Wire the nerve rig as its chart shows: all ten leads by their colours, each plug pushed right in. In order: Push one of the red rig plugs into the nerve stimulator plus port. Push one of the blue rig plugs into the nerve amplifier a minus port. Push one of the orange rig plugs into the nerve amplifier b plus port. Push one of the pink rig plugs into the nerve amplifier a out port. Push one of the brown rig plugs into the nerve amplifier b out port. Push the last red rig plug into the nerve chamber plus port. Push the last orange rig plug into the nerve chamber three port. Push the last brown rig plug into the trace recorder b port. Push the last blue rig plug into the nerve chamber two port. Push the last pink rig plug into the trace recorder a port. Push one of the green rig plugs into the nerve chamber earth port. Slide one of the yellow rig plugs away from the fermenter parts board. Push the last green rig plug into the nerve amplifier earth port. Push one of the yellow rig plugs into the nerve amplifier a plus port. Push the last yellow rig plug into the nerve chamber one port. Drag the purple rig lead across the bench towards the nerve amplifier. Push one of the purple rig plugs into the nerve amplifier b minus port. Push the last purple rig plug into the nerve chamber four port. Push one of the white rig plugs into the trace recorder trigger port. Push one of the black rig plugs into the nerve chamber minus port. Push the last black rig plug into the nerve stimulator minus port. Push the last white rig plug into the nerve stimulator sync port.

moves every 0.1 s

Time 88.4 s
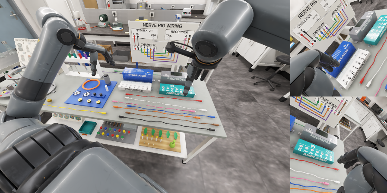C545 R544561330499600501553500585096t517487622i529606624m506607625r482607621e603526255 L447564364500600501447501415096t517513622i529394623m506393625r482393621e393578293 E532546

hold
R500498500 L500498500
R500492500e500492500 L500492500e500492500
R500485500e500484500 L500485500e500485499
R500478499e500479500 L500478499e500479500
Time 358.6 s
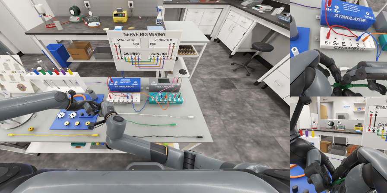C552 R435628325436574520496471596005t517534624i524558625m506553625r487540567e548621258 L431633325573560467507446416000t515466607i525446609m506455564r486458556e373540251 E500552

Rt501510497i499493498m500494497r500501499
Rt502519493i499488496m500490495r500500497
Rt502521492i499487495m500489494
Rm500491495r500500497
Rt503520492r500500497
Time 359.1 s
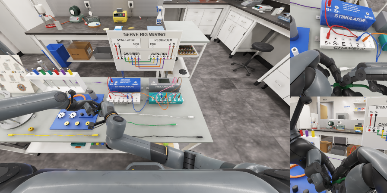C552 R435628325436574519496471596000t517537623i524556625m506550623r487540564e548621258 L431633326573560467507446416000t515466607i525446609m506455564r486458556e373540251 E500552

Rt503521492i499487495m500492496r500500497
Rm500491495r500500497
Rt503522491r500500497
Rt503523491i499485495 Lt504491496
Ri499485494m500493496r500501498 Lt502496498i500505497
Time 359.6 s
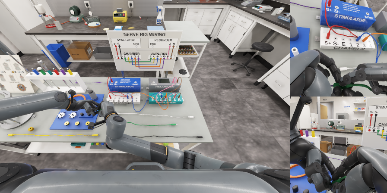C552 R435628324436574519496471596000t517538623i524557626m506547622r487540559e548621258 L431633326573560467507446416000t515466607i525446609m506455564r486458556e373540251 E500552

Rt503523490i499484494m500493496r500501498 L499500500t500501500i500501500
Rt503524490i499483493m500492496 Li500499500
Rr500501499 Lt500501500i500498500
Rt504525489i499482493 L500500499t500502500i500498500
Lt500504500i500497499
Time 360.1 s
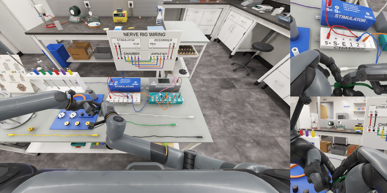C552 R435628324436574519496472596000t517538623i524557626m506545621r487542557e548621258 L431633326573560467507446416002t515468607i525443610m506455564r486458556e373540251 E500552

Rt504526488m500493496r500501499 Lt501506500i501491499m500501504r500501504
Rt504526488i498481492 Lt502504500i501491499m500502507r500501505
Rt503519493i499484495m500497499 Li501494500m500502508r500501505
Ri499484494 Li500499500m500500506r500501506
Lt501500501i500502500m500499504r500501505
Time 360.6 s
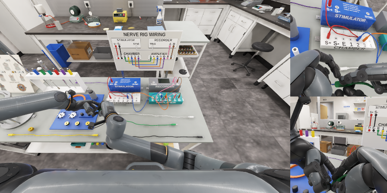C552 R435628325436574520496471596000t517539623i524558626m506544621r486543556e548621258 L431633325573560467507446416011t517473607i526434609m506457572r487459563e373539251 E500552

Rt502520492i499483494m500496498
L496495503r500500502
L488489506m500500501
L483486508
L481485508t500499500
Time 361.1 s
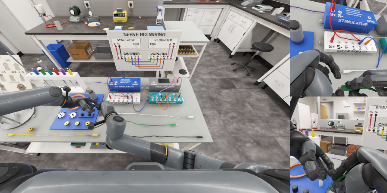C552 R435628325436574519496471596000t517539623i524558626m506543621r486543556e548621258 L425628328573560467507446416010t518473608i525436609m506456575r487460567e373538250 E500552

L486488506
L494494503
hold
hold
hold
L501500500500501500500
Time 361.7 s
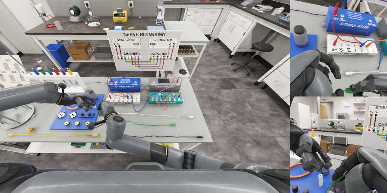C552 R435628325436574519496471596000t517539623i524558626m506543621r486543556e548621258 L423626329573560467507446416009t518472608i525436609m506456575r487460567e374537250 E500552

L503501499500502501500
L506501499499505503500
L509501498499509505500
L511501498499511508500
L511501500500512511500e499512505
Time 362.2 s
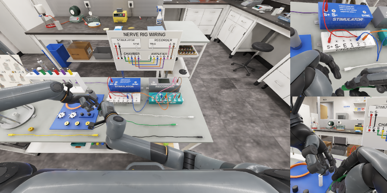C552 R435628325436574519496471596000t517539623i524558626m506543621r486543556e548621258 L426627328562566457500445416009t518472608i525436609m506456575r487460567e374539252 E500552

L510499503502513513500e498518503
L508497506503512516500e499518505
L505493512506509518500e499519504
L501487517509506519500e499521502
L496482520512502519500e499520500
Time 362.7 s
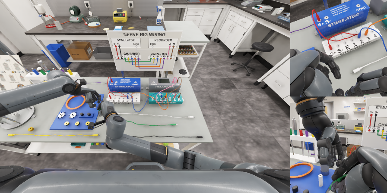C552 R435628324436574519496471596000t517539623i524558626m506543621r486543556e548621258 L427623334530585457502454411009t518472608i525436609m506456575r487460567e373549254 E500552

Re500501500 L493477523515498519500e500521499
L490472524516495518500e500521497
L487468523517492515500e501520497
L485468520516491513500e501519496
L485469515515490511500e501515496
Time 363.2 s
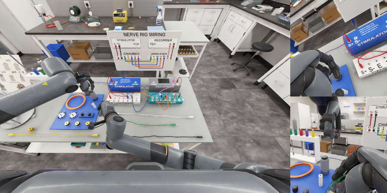C552 R435628325436574519496471596000t517539623i524558626m506543621r486543556e548621258 L421610346508598484522482404009t518472608i525436609m506456575r487460567e373560252 E500552

L487473511513491508500e501512496
L490480507510493506500e500507496
L493487504506495503500e500505497
hold
hold
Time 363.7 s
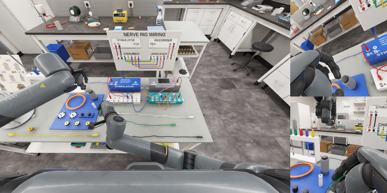C552 R435628325436574519496471596000t517539623i524558626m506543621r486543556e548621258 L416600350501600500534500406009t518472608i525436609m506456575r487460567e373563251 E500552

L500500500500500501500
hold
hold
L498506496
L494514492
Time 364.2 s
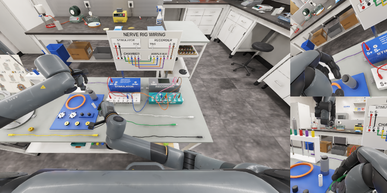C552 R435628324436574519496471596000t517539623i524558626m506543621r486543556e548621258 L415602349500600500534500406009t518472608i525436609m506456575r487460567e373563250 E500552

R502500507500499497500 L490523486
R505499517501497494500 L486530481
R508499529501494489500e504489531 L484534479
R511499538501492485500e505483542 L484534480
R513499543501492484500t503522491i499482493m500495497e509474552 L484535480
